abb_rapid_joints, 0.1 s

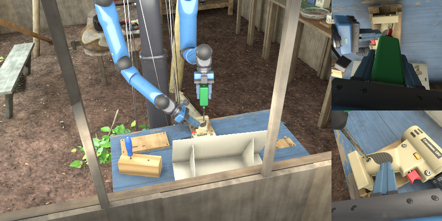R joints -41 8 66 49 -39 114, 401 207 883, 16 78 -61, 98 -21 -1, 0. L joints 9 -12 132 4 -108 -14, 377 247 1041, 21 -3 -98, 12 99 0, 46. Torso joints 833. Base. Camera 1677 48 1854, -83 0 -56, 5 100 -7
T_ROB_R: MoveAbsJ [-41.3,7.8,66.1,49.1,-39.1,113.8], vmax, fine, tool0;
T_ROB_R: g_MoveTo 0.0;
T_ROB_L: MoveAbsJ [8.9,-12.3,131.7,3.7,-107.5,-14.2], vmax, fine, tool0;
T_ROB_L: g_MoveTo 46.2;
Set_torso [832.7];
Set_base [0.0,0.0,0.0];

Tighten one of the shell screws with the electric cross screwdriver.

T_ROB_R: MoveAbsJ [-41.6,8.5,64.9,49.1,-38.8,113.8], vmax, fine, tool0;
T_ROB_L: MoveAbsJ [9.0,-12.5,131.1,3.6,-106.6,-14.6], vmax, fine, tool0;
T_ROB_L: g_MoveTo 36.2;
Set_base [-0.1,0.1,0.0];
